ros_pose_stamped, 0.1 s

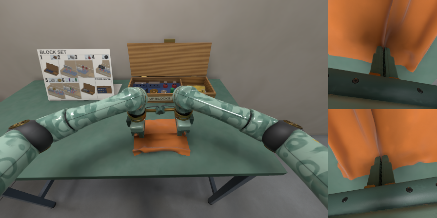R 491 -73 885, 1 1 -100, 100 5 1, 2. L 482 101 884, 0 1 -100, -100 -5 0, 2. Base. Head 0 43. Camera 164 0 1341, 73 0 -68, 0 -100 0
right_pose: {position: {x: 0.4913, y: -0.0730, z: 0.8852}, orientation: {x: 0.691, y: 0.723, z: 0.007, w: 0.000}}
right_gripper: {position: 0.0021}
left_pose: {position: {x: 0.4816, y: 0.1013, z: 0.8843}, orientation: {x: -0.724, y: 0.690, z: 0.004, w: 0.002}}
left_gripper: {position: 0.0020}
base: {forward: 0.0000, left: 0.0000, turn_left: 0.000}
head: {pan: -0.002, tilt: 0.750}

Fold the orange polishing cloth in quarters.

right_pose: {position: {x: 0.4918, y: -0.0730, z: 0.8967}, orientation: {x: 0.690, y: 0.724, z: 0.007, w: 0.000}}
left_pose: {position: {x: 0.4812, y: 0.1014, z: 0.8957}, orientation: {x: -0.721, y: 0.693, z: 0.007, w: -0.001}}
left_gripper: {position: 0.0027}
base: {forward: -0.0002, left: 0.0000, turn_left: 0.000}
head: {pan: 0.000, tilt: 0.750}
